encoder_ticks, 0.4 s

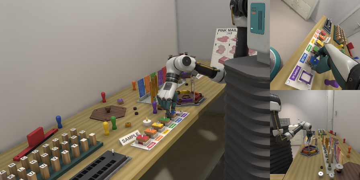R joints -5 8 123 32 -87 -36, 370 -181 36, 0 0 -100, 70 71 0, 11, tips 14 30 124, 15 66 125, 6 45 63, -10 42 56, -22 42 51. Torso joints 385. Base. Camera 689 934 546, -14 -94 -32, -98 18 -10
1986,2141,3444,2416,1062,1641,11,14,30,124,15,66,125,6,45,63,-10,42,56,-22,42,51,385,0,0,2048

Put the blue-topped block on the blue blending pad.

1985,2141,3439,2415,1067,1637,0,16,48,118,18,46,119,6,44,63,-10,43,56,-22,42,51,385,0,0,2048
